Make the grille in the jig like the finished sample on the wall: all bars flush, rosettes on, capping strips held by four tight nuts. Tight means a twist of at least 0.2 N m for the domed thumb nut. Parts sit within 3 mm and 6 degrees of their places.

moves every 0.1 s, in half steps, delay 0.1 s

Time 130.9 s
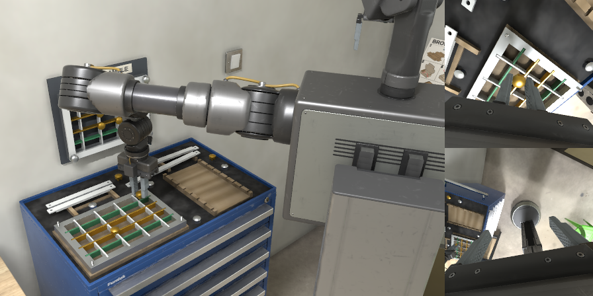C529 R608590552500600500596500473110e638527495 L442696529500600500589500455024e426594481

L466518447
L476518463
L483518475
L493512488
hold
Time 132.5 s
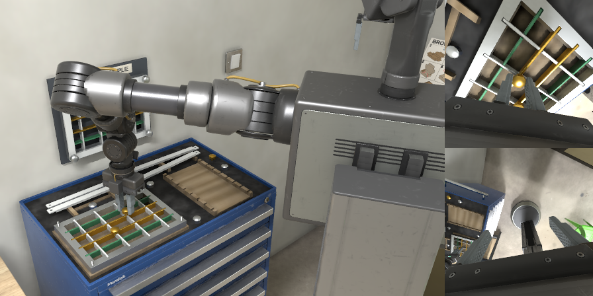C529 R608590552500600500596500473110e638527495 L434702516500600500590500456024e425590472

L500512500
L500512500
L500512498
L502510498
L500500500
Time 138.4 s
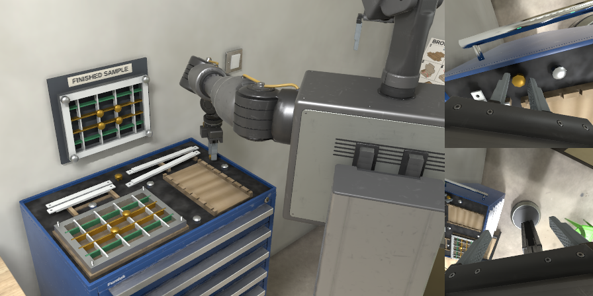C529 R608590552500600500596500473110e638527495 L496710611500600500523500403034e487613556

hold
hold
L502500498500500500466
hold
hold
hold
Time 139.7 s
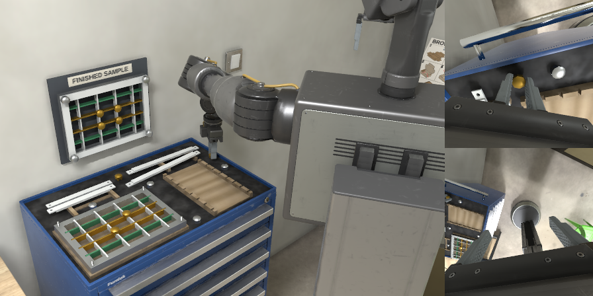C529 R608590552500600500596500473110e638527495 L496708610500600500524500403024e485611556

L480450459500474500500
L472452447500470500500
L463464430498464500500
L455478418498460500500
L454492412498460500500
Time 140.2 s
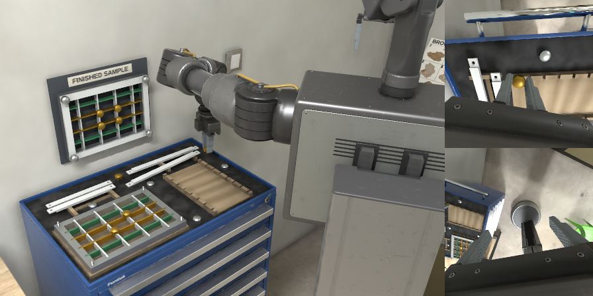C529 R608590552500600500596500473110e638527495 L490697600500600501545501411024e468605548

L452498410500460500500
L452500408500460498500
L450500408498460498500
L452498408498460500500
L452500410498460500500
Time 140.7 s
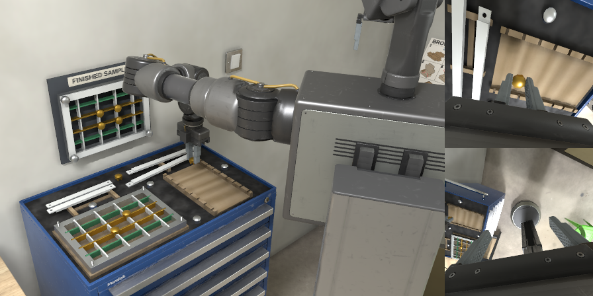C529 R608590552500600500596500473110e638527495 L480696580500600501571501429024e448604530

L452500408500460500500
L452500410500460500500
L452500408500460500500
L452500408498460500500
L452498408498460500500
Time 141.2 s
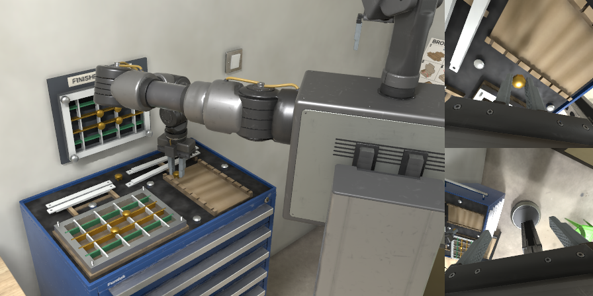C529 R608590552500600500596500473110e638527495 L466696555500600500592500460024e435603510

L452498408500460500500
L452498410500460500500e472488401
Re494502498 L452500408500460500500e474492397
L454500410500460498500e480492399
L454502412500460498500e486488399
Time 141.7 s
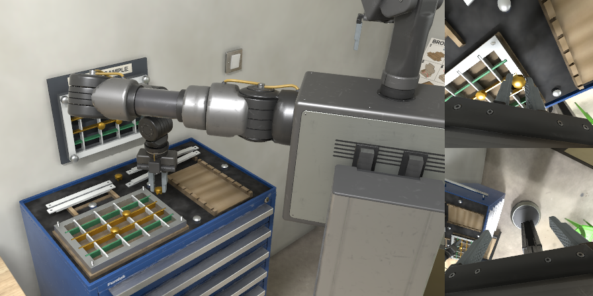C529 R608590552500600500596500473110e638528495 L454696532500600500600500494024e427600486

L454508414498462500500e492488408
L459514422500466500500
L467518437500472500500
L474518451500478500500
L481518467500486502500
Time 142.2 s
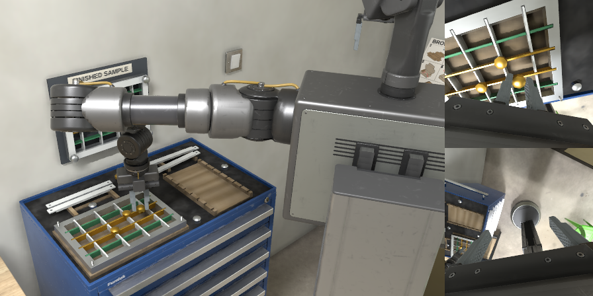C529 R608590552500600500596500473110e638527495 L444698513501600500597499524024e425598464

L489516480500492502500
L494510490500496500500
hold
hold
hold
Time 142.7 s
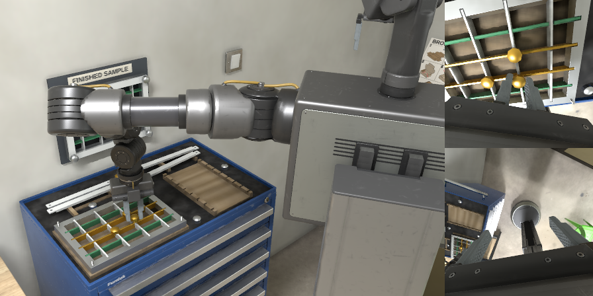C529 R608590552500600500596500473110e638527495 L441702508500600500595500532024e425597460

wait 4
L500502502
L500504502
L500508502
L500510500
L500512500
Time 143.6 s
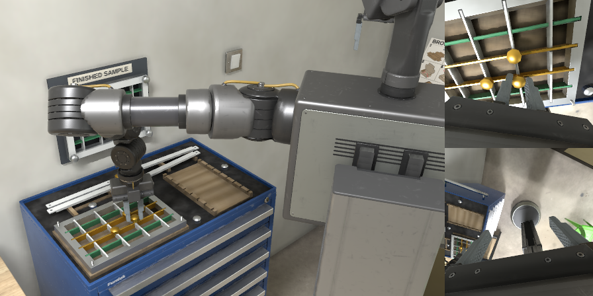C529 R608590552500600500596500473110e638527495 L441703508500600500595500531024e425597461

L500512500
L502512500e500508502
L502510500e500510500
L500500500
hold
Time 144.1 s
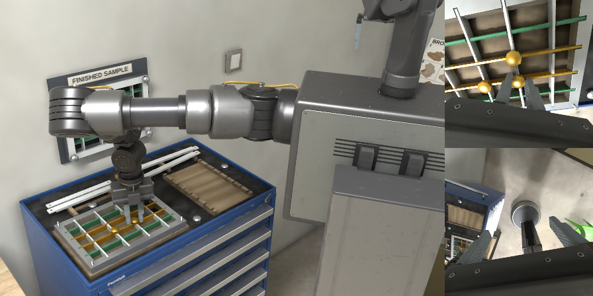C529 R608590552500600500596500473110e638527495 L441705508500600500595500532024e425599462

L500500500
hold
hold
hold
L502500500500500500510
hold
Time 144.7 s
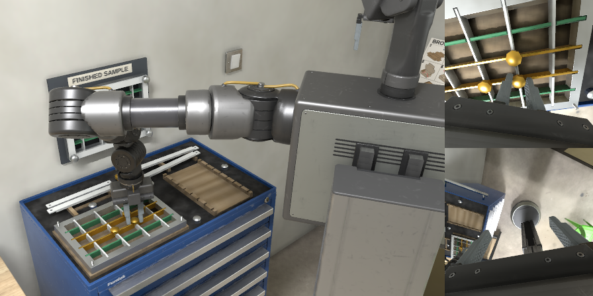C529 R608590552500600500596500473110e638527495 L441705508500600500595500532024e425599462

hold
hold
hold
L500490500502498500500
L500476504502496500500
L497466516504492502500
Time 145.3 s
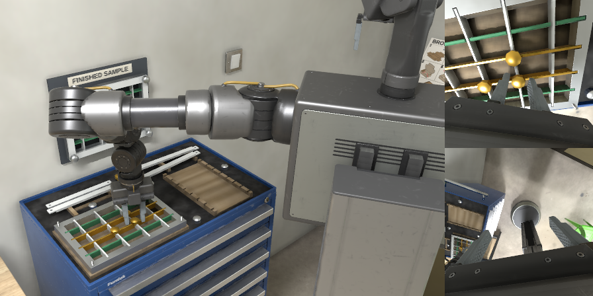C529 R608590552500600500596500473110e638527495 L441705508500600500595500532034e425599461

L493460530508488504500
L490460550512482506500
L485458567514478507500
L482468585516474507500
L478482599518470509500
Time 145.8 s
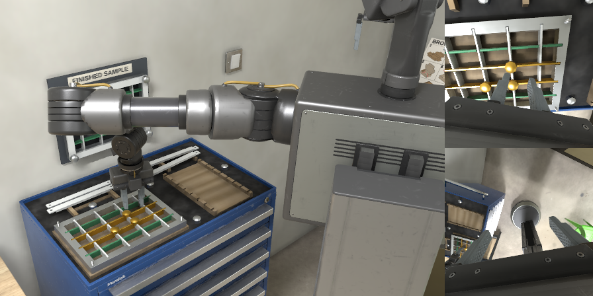C529 R608590552500600500596500473110e638527495 L439695517496600508590500543034e425597461

L476492607519466513500
L473496609519466515500
L473498609519466515500
L474498607517468515500
L472502605515468517500
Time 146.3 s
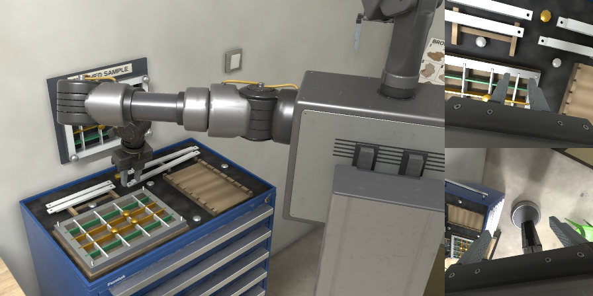C529 R608590552500600500596500473110e638527495 L433693543483597520575500566034e425599478

L470508601515466519500
L468518591513468519500
L467526579513472519500
L465532561509476516500
L468534541507482512500
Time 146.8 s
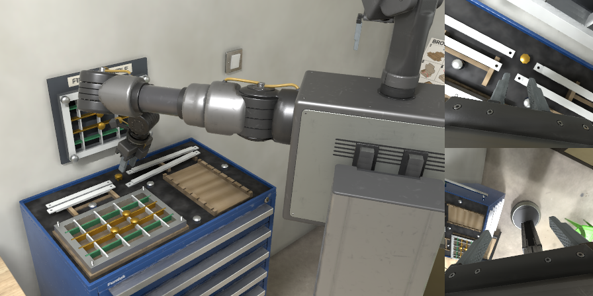C529 R608590552500600500596500473110e638527495 L426695565466591524556500583034e431602500

L477530525506486508500
L484524511504492506500
L490514504
hold
hold
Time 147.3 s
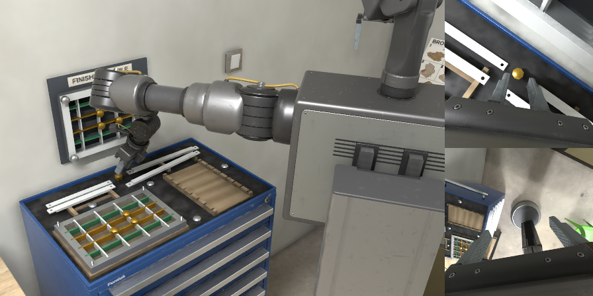C529 R608590552500600500596500473110e638527495 L420702573455586523545500589034e434606509

hold
L500500500
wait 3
L498504500500500500495
L494510502
L490516504e505500512
L488520505
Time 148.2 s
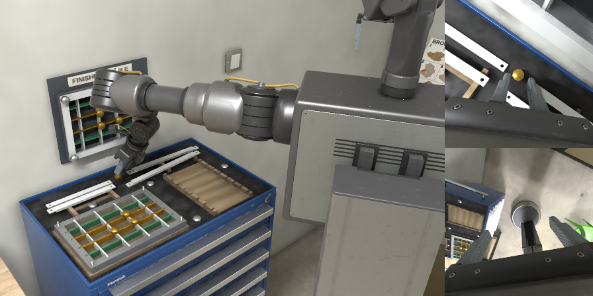C529 R608590552500600500596500473110e638527495 L419703573455586523545500589029e435606510

L488520507
L490522504
L492516504
L494512502
hold
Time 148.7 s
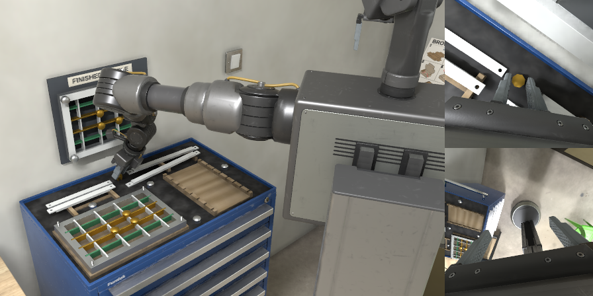C529 R608590552500600500596500473110e638527495 L416708575455586523545500589029e436607513

L500502500
hold
hold
L500498500500500500471
hold
hold
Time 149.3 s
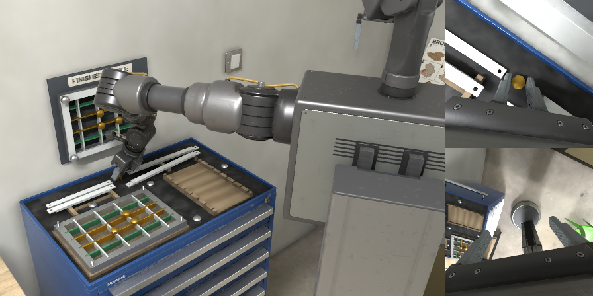C529 R608590552500600500596500473110e638527495 L416709575455586523545500589025e437608513

hold
L504494498
L510482494
L517468487
L521458475
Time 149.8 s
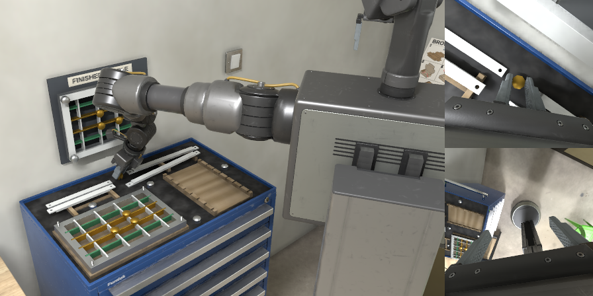C529 R608590552500600500596500473110e638527495 L417707574455586523545500589024e436607512

L522454457
L523452439
L519458423
L512470408
L504484400
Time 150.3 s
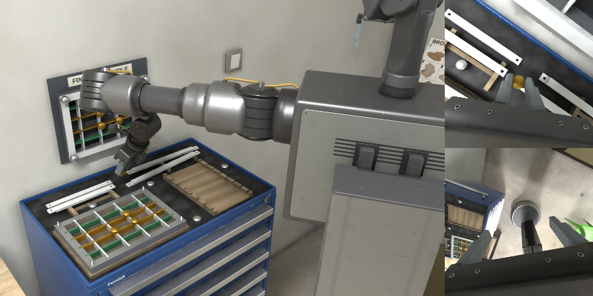C529 R608590552500600500596500473110e638527495 L422696561455586523546499589024e430603500

L500494394e478486411
L499498390498498500500e482490409
L497500390e486488405
L497502390e492484404
L497502390e494482398
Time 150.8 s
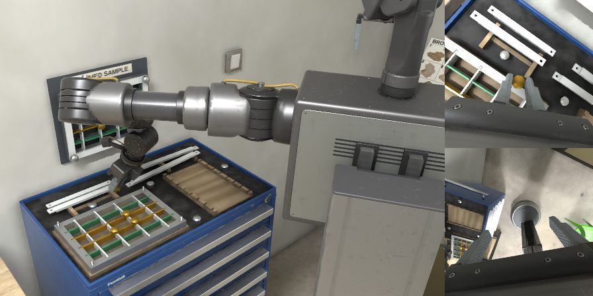C529 R608590552500600500596500473110e638527495 L422695535455586522545500589024e425599478

L498504398e500484402
L498510406e506486408
L497514420e505492420
L499518436e509500432
L498518456
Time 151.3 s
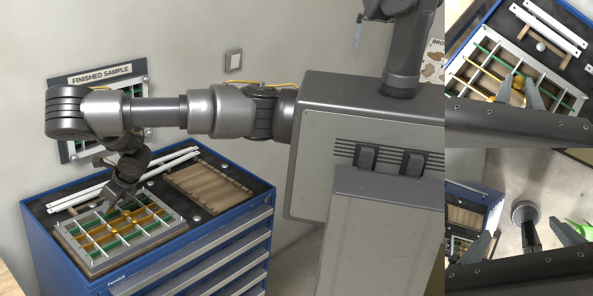C529 R608590552500600500596500473110e638527495 L421697511455586522545500589024e426596455

L499518472
L501512484
hold
hold
hold
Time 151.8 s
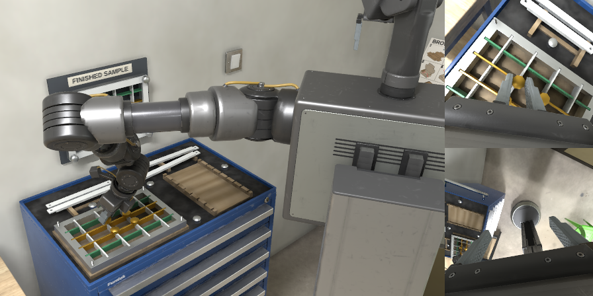C529 R608590552500600500596500473110e638527495 L421700506455586522545500589024e427597448

L500500500
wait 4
L500502500
L500504500
L500508500
L500510500
L500512500
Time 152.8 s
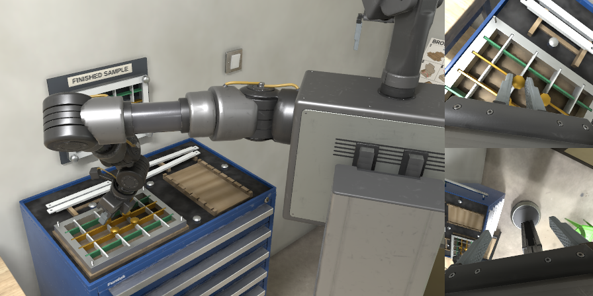C529 R608590552500600500596500473110e638527495 L421702506455587522545500589024e427597448

L500512500
L500512500
L500510500
L500500500
hold
